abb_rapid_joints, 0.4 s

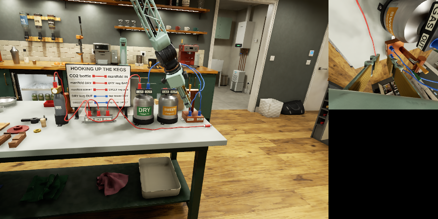R joints -27 56 90 -77 0 -58, 965 479 168, 49 26 -83, 20 90 40, 30. Torso joints 225. Camera 613 -580 497, 18 93 -33, 98 -18 5
MoveAbsJ [-27.1,56.3,90.1,-76.9,-0.2,-57.9], vmax, fine, tool0;
g_MoveTo 30.5;
Set_torso [224.9];

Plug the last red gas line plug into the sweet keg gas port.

MoveAbsJ [-28.1,62.0,80.4,-67.7,9.8,-82.8], vmax, fine, tool0;
